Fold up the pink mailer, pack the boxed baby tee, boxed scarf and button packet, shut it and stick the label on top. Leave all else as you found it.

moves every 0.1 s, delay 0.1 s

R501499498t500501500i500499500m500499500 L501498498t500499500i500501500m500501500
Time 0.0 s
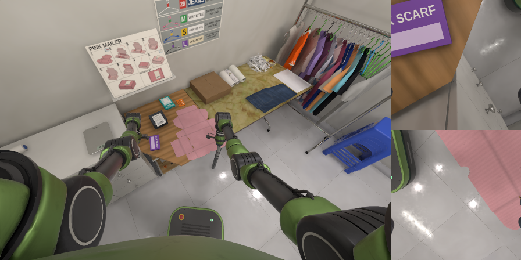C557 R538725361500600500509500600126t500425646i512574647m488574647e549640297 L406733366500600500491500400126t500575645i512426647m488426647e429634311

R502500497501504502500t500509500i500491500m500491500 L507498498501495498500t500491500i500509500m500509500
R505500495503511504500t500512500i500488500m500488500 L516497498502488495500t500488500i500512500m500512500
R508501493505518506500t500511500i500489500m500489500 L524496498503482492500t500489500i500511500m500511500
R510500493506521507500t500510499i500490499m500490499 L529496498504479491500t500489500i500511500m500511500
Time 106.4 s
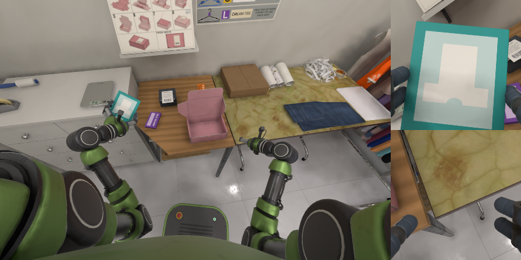C557 R575676348511576563599500483080t500451645i512547647m488548647e554660234 L418631361489524596579561493095t500556645i512445647m488445647e446660251

L512510497504514520500
L512510497504514520500
L512510498504514520500
L511510498503514520500
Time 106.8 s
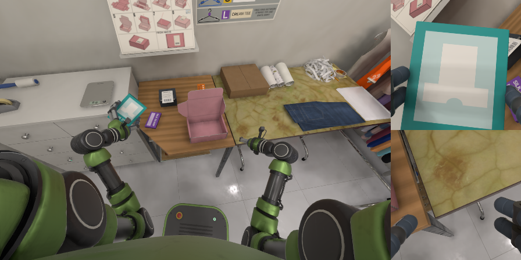C557 R575676348511576563599500483080t500451645i512547647m488548647e554660234 L423635361502518598558580484095t500556645i512445647m488445647e448660248

L511510498503514520500
L511510498503514520500
L511510498504514520500
L511509498504514521500
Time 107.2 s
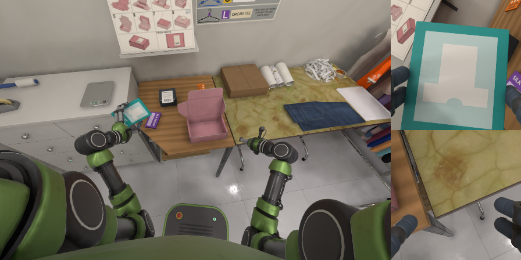C557 R575676348511576563599500483080t500451645i512547647m488548647e554660234 L427639361515516598534592480095t500556645i512445647m488445647e448660246

L512509498504514521500
L512509498504514520500
L511510498504514520500
L511510498504514520500
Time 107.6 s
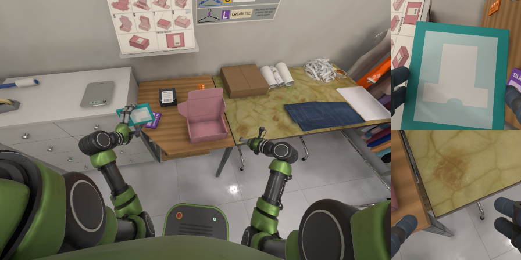C557 R575676348511576563599500483080t500451645i512547647m488548647e554660234 L431642360527516595508598481095t500556645i512445647m488445647e449660245

L511510498504514520500
L512509498503514520500
L511509498503514520500
L512509498504514521500
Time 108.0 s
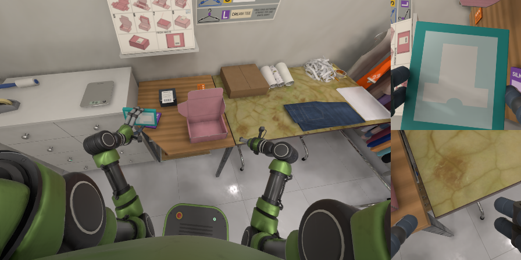C557 R575676348511576563599500483080t500451645i512547647m488548647e554660234 L435646360538520590482597486095t500556645i512445647m488445647e449660244

L511509498504514521500
L512509498504514520500
L511508498501516519500t500482501i500512500
L510507499499516516500
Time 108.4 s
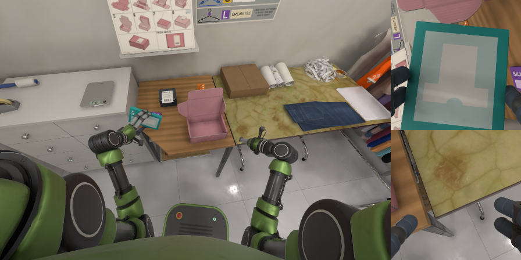C557 R575676348511576563599500483080t500451645i512547647m488548647e554660234 L439649359547527584458591495095t500556645i512445647m488445647e449660244

L506504499498512511500
hold
hold
hold
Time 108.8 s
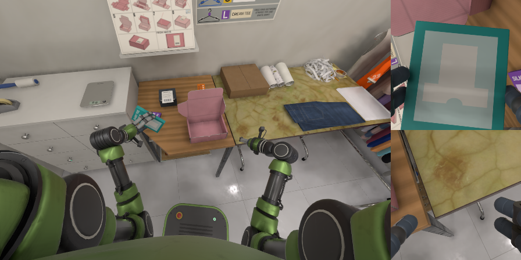C557 R575676348511576563599500483080t500451645i512547647m488548647e554660234 L441651359553533578449586498095t500556646i512445647m488445647e448660246

hold
L504502499499506506500
L507504500498512511500
L510506500496517515500
L510507500496518516500
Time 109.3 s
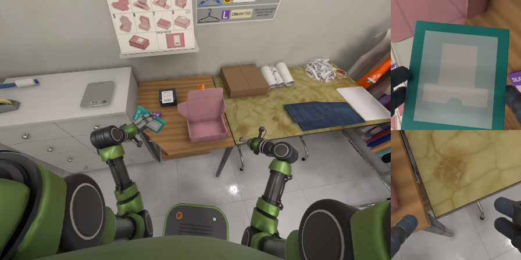C557 R575676348511576563599500483080t500451645i512547647m488548647e554660234 L442652359556538573443582501095t500556646i512445647m488445647e446660250

L511507499496519516500
L511507499496519516500
L511507499495519517500
L511507499496518517500
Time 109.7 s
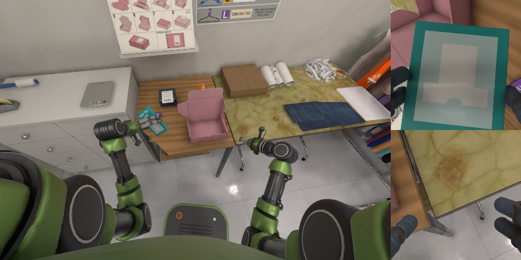C557 R575676348511576563599500483080t500451645i512547647m488548647e554660234 L446655359562553558430570511095t500556646i512445647m488445647e445660256

L511507499496518517500
L512507500496518516500
L512507500496518516500
L511507500496519516500
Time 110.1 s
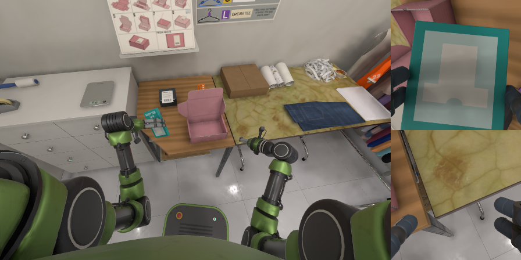C557 R575676348511576563599500483080t500451645i512547647m488548647e554660234 L450658358561568541421556524095t500556646i512445647m488445647e444659262

L511507499496519516500
L512507499495519516500
L512507499496518517500
L512507500496518517500
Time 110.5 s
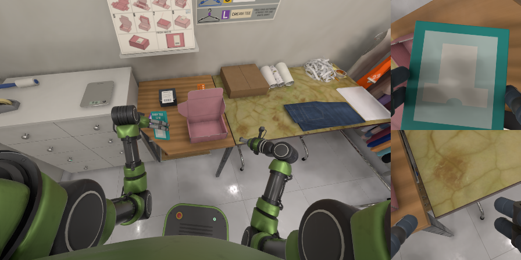C557 R575676348511576563599500483080t500451645i512547647m488548647e554660234 L454661358554580525419543539095t500556646i512445647m488444647e445658268

L512507499496518516500
L512507499496518516500
L513507499496518516500
L513508499496519516500
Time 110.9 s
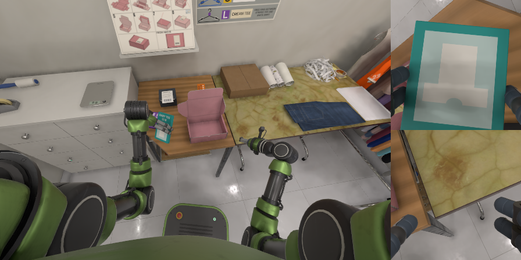C557 R575676348511576563599500483080t500451645i512547647m488548647e553660234 L457664358541590510422529555095t500556646i512445647m488444647e447657272

L513508499496519516500
L513508499496518516500
L513508499496518516500
L513508499496518516500
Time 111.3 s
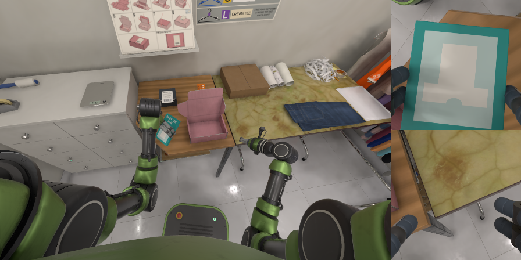C557 R575676348511576563599500483080t500451645i512547647m488548647e553660234 L461667357524597498431519570095t500556646i512445647m488444647e450656275

L513508499496519516500
L513508499496519516500
L513508499496519516500
L513508498496518516500
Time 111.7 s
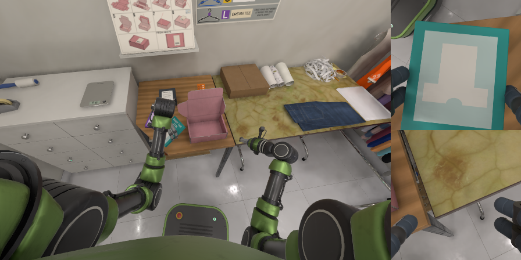C557 R575676348511576563599500483080t500451645i512547647m488548647e553660234 L465670357504599490445510583095t500556646i512445647m488444647e454656276

L513508498496518516500
L513508498497518516500
L513509498497519516500
L514509498496518516500
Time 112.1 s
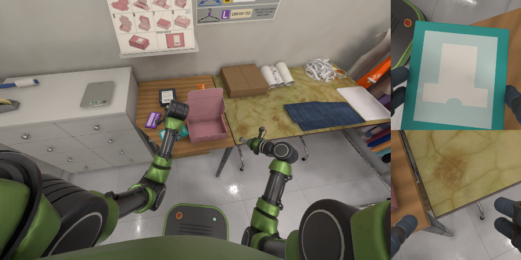C557 R575676348511577563599500483080t500451645i512547647m488548647e553660234 L469673357483598487462506592095t500556646i512445647m488444647e457656276

L518509499496517515500
L525507501497515514500
L541504505498511509500
L556502508
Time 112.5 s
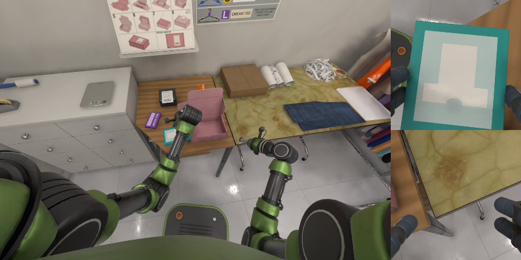C557 R575676348511576563599500483080t500451645i512547647m488548647e553660234 L475676357463592488480505598095t500556646i512445647m488444647e462655277

L567500510
L570499512
L568499518
L563499526
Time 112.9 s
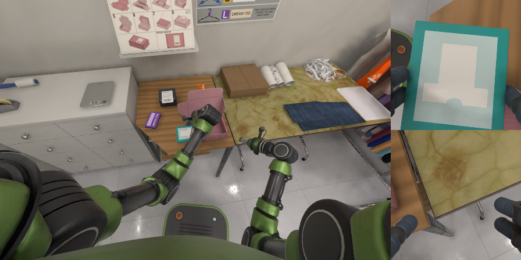C557 R575676348511577563599500483080t500451645i512547647m488548647e553660234 L494676360460591488483505598095t500556646i512445647m488444647e470650283

L555499538
L546498545
L529498536
L514498520
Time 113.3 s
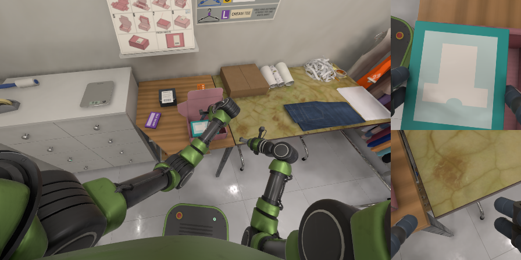C557 R575676347511577563599500483080t500451645i512547647m488548647e553660234 L515676373460591488483505598095t500556646i512445647m488444647e487635298

hold
hold
hold
hold
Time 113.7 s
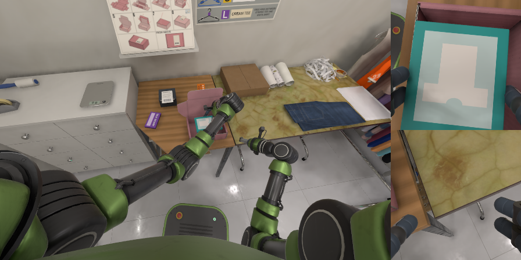C557 R575676347511576564599500483080t500451645i512547647m488548647e553660234 L518676377461591488483505598095t500556646i512445647m488444647e487634299

hold
L499500500
L498500501
hold
hold
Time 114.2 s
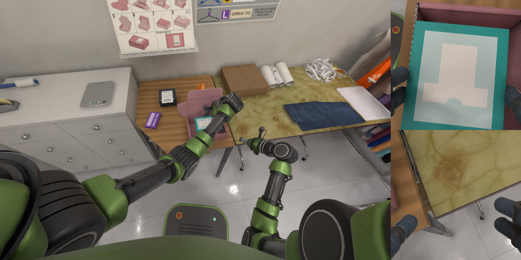C557 R575676347511577563599500483080t500451645i512547647m488548647e553660234 L517676377461591489483505598095t500556646i512445647m488444647e487634299

hold
hold
L498516506
L497532511
L496544511
